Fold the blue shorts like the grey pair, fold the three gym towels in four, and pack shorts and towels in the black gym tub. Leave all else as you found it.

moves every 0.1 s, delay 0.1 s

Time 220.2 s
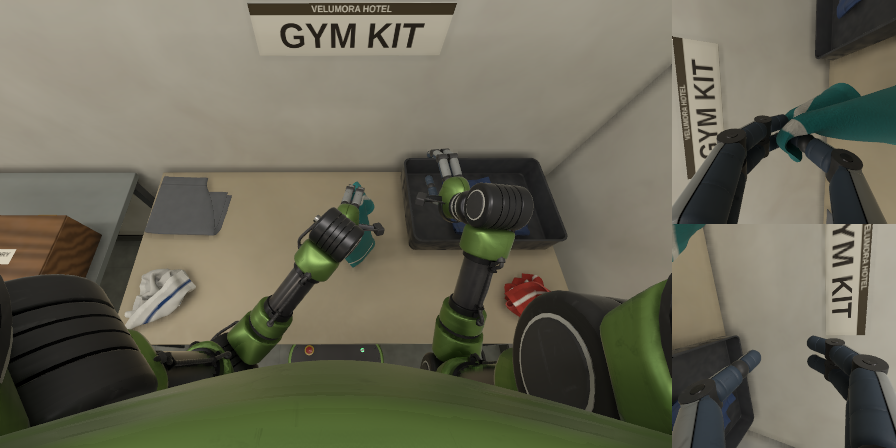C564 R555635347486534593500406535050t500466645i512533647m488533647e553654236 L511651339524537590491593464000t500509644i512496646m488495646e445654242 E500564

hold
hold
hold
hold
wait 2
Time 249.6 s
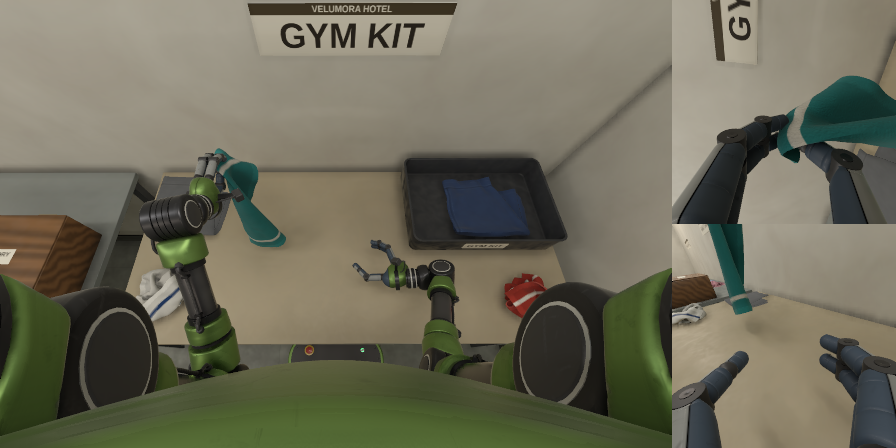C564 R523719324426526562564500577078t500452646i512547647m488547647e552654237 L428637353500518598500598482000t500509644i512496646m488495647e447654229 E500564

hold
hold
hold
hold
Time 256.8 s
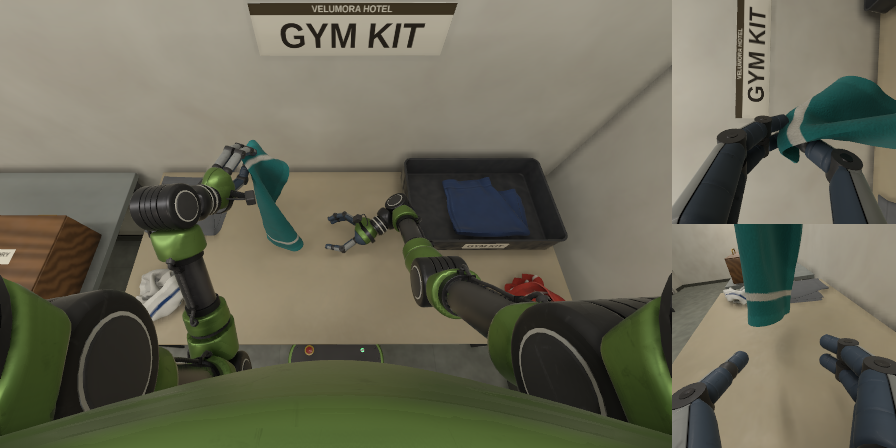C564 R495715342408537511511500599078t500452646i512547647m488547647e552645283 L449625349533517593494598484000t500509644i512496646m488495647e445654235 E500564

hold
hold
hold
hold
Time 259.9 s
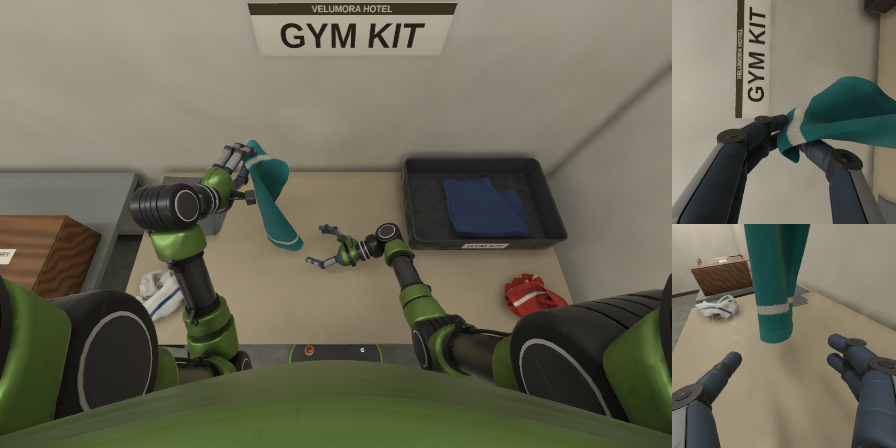C564 R483715331414535536539500592094t500444646i512556647m488556647e552654253 L449625349533517593494598484000t500509644i512496646m488495647e445654236 E500564

R478500499501510502500
R476500502501509502500
R475500505501508502500
R475501507501507502500
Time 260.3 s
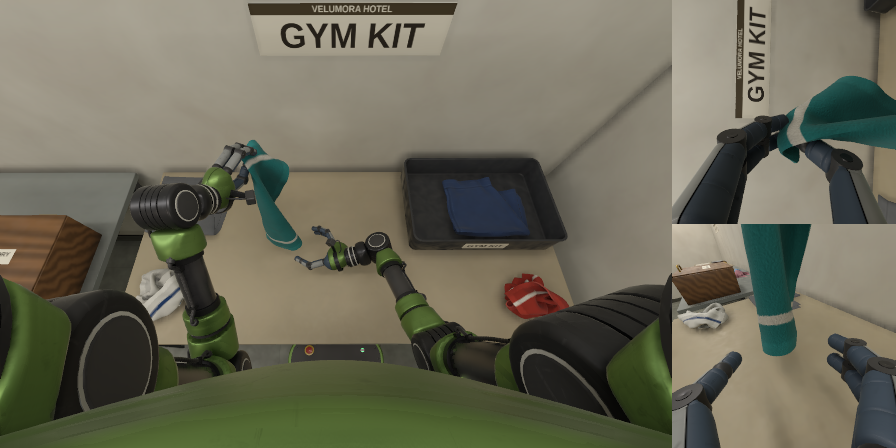C564 R475715331418533547549500587094t500444646i512556647m488556647e552654249 L449625349533517593494598484000t500509644i512496646m488495647e445654236 E500564

R477501508501506501500
R482500508501505501500
R487500506500504501500
R493500503
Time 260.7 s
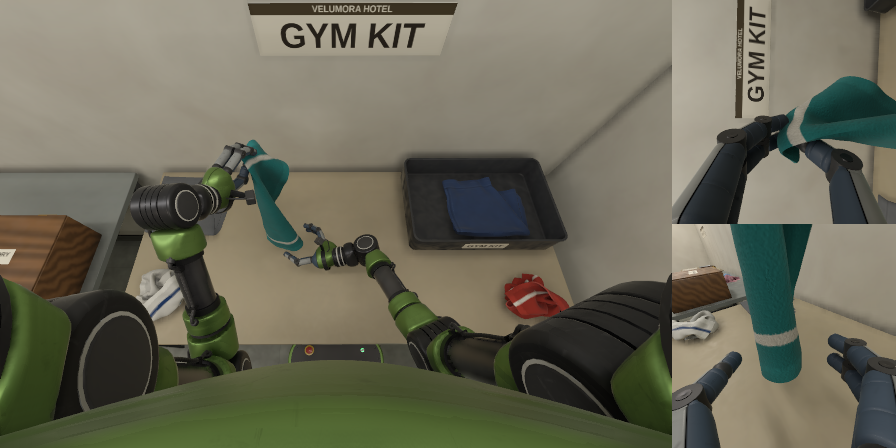C564 R468715334421531553555500583094t500444646i512556647m488556647e551654251 L449625349533517593494598484000t500509644i512496646m488495647e445654236 E500564

R497499501500501500500
hold
R500499499
hold
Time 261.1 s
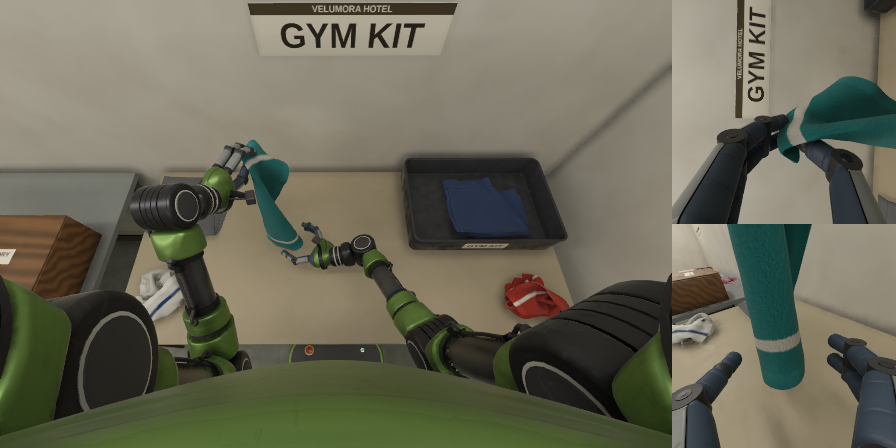C564 R466715335422531554557500582094t500444646i512556647m488556647e550654252 L449625349533517593494598484000t500509644i512496646m488495647e445654236 E500564

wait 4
Rt500504500i500497500m500496500
Rt500505500i500496500
Ri500496500m500495500
Rt500505500i500496500m500495500
Rt500505500i500496500m500495500
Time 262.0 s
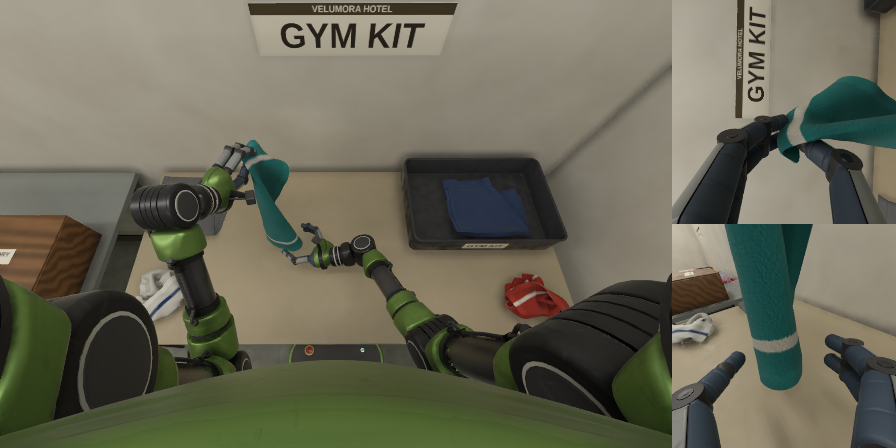C564 R466715335422531554556500583086t500448646i512552647m488551647e550654252 L449625349533517593494598484000t500509644i512496646m488495647e445654236 E500564

Rt500505500i500496500m500495500
Rt500505500i500496500m500495500
Rt500505500i500495500m500495500
Rt500505500m500495500
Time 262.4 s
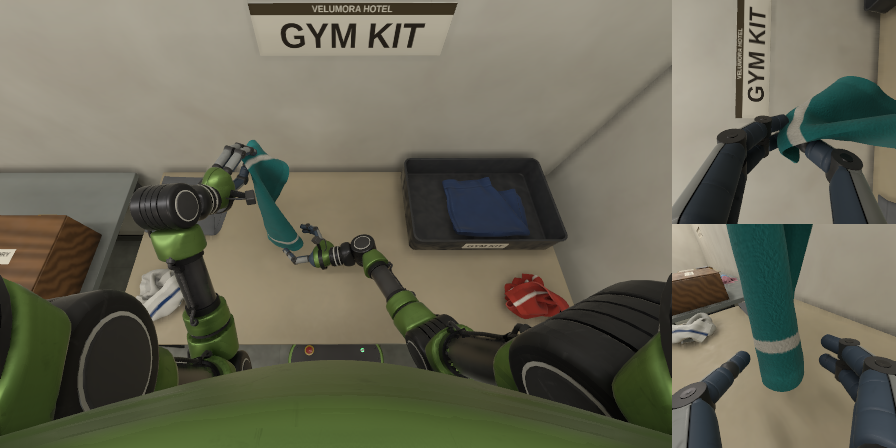C564 R466715335422531554556500583075t500454646i512548647m488546647e550654252 L449625349533517593494598484000t500509644i512496646m488495647e445654236 E500564

Rt500505500i500495500m500495500
Rt500505500i500495500m500495500
Rt500505500i500495500m500495500
Rt500505500i500495500m500495500
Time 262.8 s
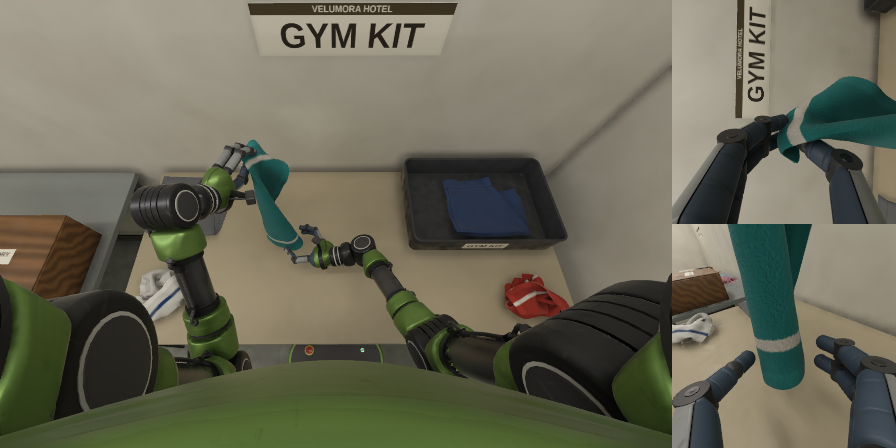C564 R466715335422531554556500583064t500460646i512542647m488540647e550654252 L449625349533517593494598484000t500509644i512496646m488495647e445654236 E500564

Rt500505500i500495500m500495500
Rt500505500i500495500m500495500
Rt500505500i500495500m500495500
Rt500505500i500495500m500495500
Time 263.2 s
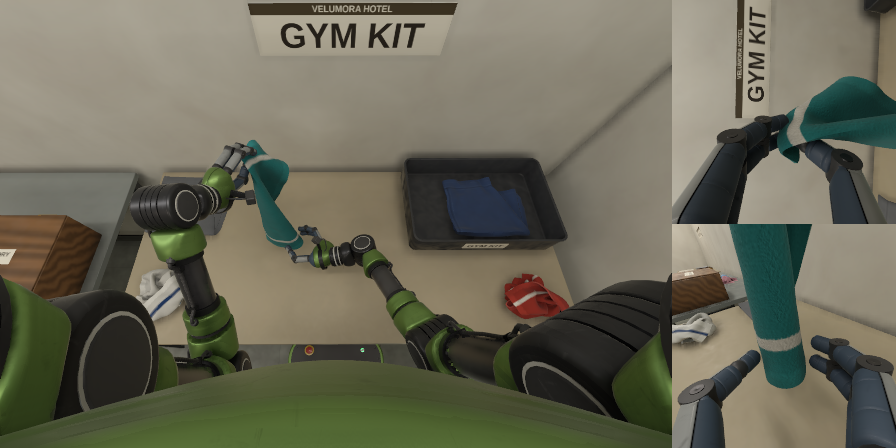C564 R466715335422531554556500583053t500466646i512537647m488535647e550654252 L449625349533517593494598484000t500509644i512496646m488495647e445654236 E500564

Rt500505500i500495500m500495500
Rt500505500i500495500m500495500
Rt500505500i500495500m500495500
Rt500505500i500494500m500495500
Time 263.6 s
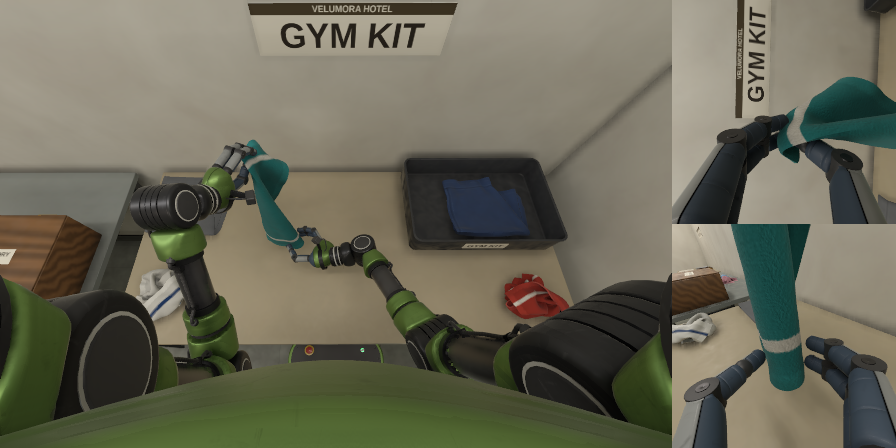C564 R466715335422531554556500583043t500471646i512532647m488530647e550654252 L449625349533517593494598484000t500509644i512496646m488495647e445654236 E500564

Rt500505500i500494500m500495500
Rt500505500i500494500m500495500
Rt500505500i500494500m500495500
Rt500505500i500494500m500495500
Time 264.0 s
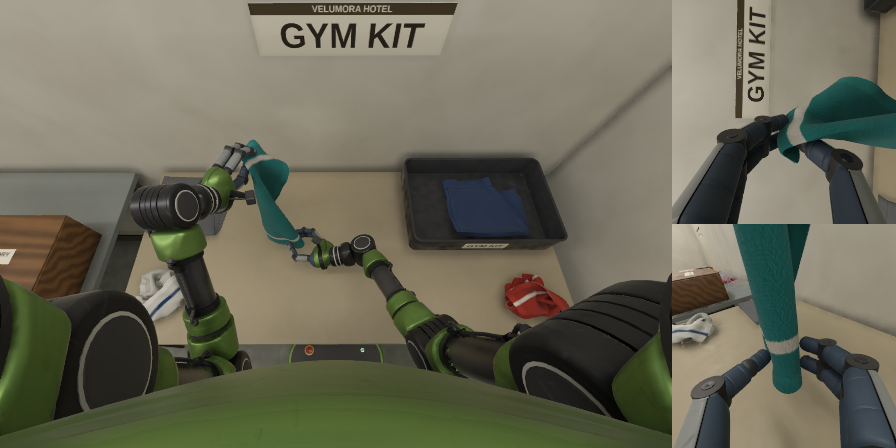C564 R466715335422531554556500583029t500477646i512525647m488524647e550654252 L449625349533517593494598484000t500509644i512496646m488495647e445654236 E500564

Rt500505500i500494500m500495500
Rt500505500i500494500m500495500
Rt500505500i500494500m500495500
Rt500505500i500494500m500495500
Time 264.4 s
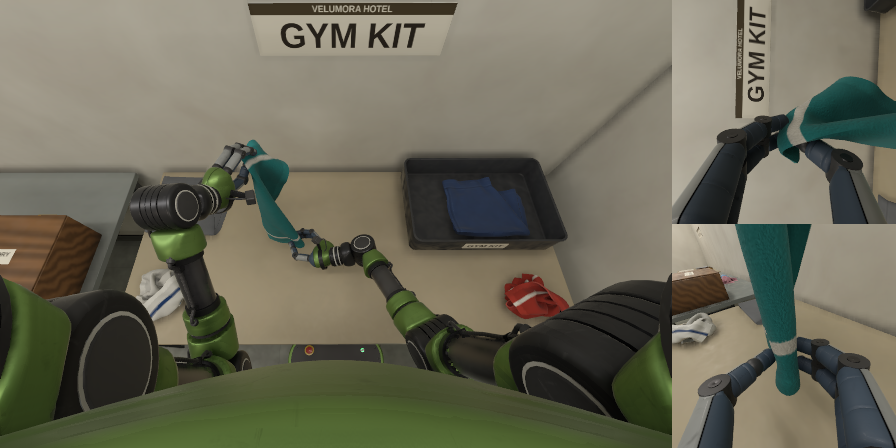C564 R466715335422531554556500583017t500483646i512518647m488518647e550654252 L449625349533517593494598484000t500509644i512496646m488495647e445654236 E500564

Rt500505500i500494500m500495500
Rt500505500i500494500m500495500
Rt500505500i500494500m500494500
Rt500506500i500494500m500494500
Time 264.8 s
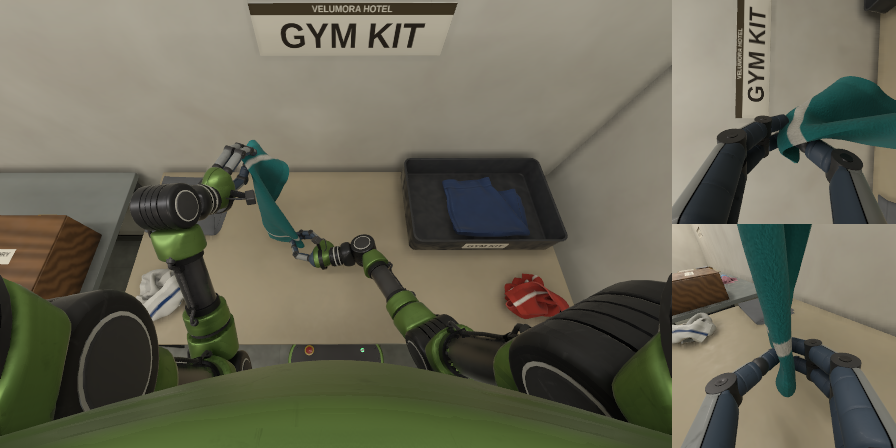C564 R466715335422531554556500583006t500489646i512511647m488512647e550654252 L449625349533517593494598484000t500509644i512496646m488495647e445654236 E500564

Rt500506500i500494500m500494500
Rt500507499i500493499m500494499
Rt500502499i500491499m500492499
Ri500493498
